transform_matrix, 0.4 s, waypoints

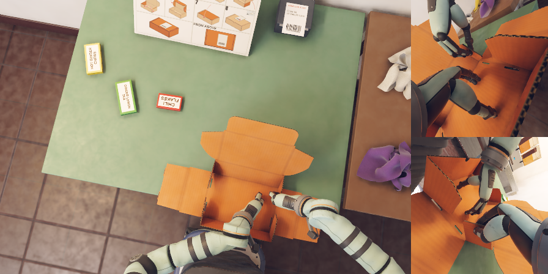R 400 -118 845, 24 -1 -97, 5 100 0, 0, tips 12 39 101, 16 48 104, 4 48 104. L 349 -40 794, 2 -1 -100, -91 42 -2, 70, tips 13 2 104, 18 -81 105, 3 -82 105. Base. Camera 314 107 2160, 18 4 -98, 19 -98 0
right matrix: -0.968 0.052 0.244 0.400 0.051 0.999 -0.010 -0.118 -0.244 0.002 -0.970 0.845; gripper: 0.000; thumb: 0.012 0.039 0.101; index: 0.016 0.048 0.104; middle: 0.004 0.048 0.104
left matrix: -0.419 -0.908 0.015 0.349 -0.908 0.419 -0.006 -0.040 -0.001 -0.017 -1.000 0.794; gripper: 0.070; thumb: 0.013 0.002 0.104; index: 0.018 -0.081 0.105; middle: 0.003 -0.082 0.105
base: 0.000 0.000 0.000

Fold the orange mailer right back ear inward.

right matrix: -0.951 0.043 0.307 0.380 0.042 0.999 -0.010 -0.117 -0.308 0.004 -0.952 0.821; thumb: 0.018 0.060 0.089; index: 0.017 0.029 0.095; middle: 0.004 0.041 0.101
left matrix: -0.420 -0.907 0.002 0.349 -0.907 0.420 -0.003 -0.039 0.002 -0.003 -1.000 0.785; gripper: 0.056; thumb: 0.016 -0.003 0.105; middle: 0.003 -0.075 0.106
